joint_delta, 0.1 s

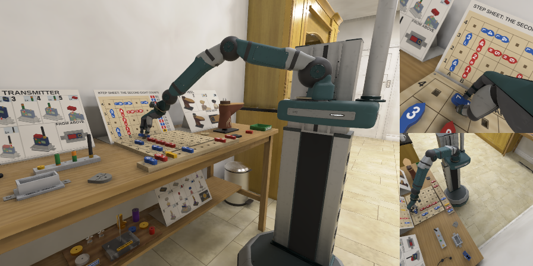R joints 67 66 65 7 29, 387 -681 25, 32 -1 -95, 1 -100 1, 5, tips 15 32 124, 15 60 125, 7 44 64. Torso joints 672. Base. Camera 947 215 250, -72 -66 -21, -67 74 1

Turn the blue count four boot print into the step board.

R498510490500502495t501510497i502490497m500500501 B500500500
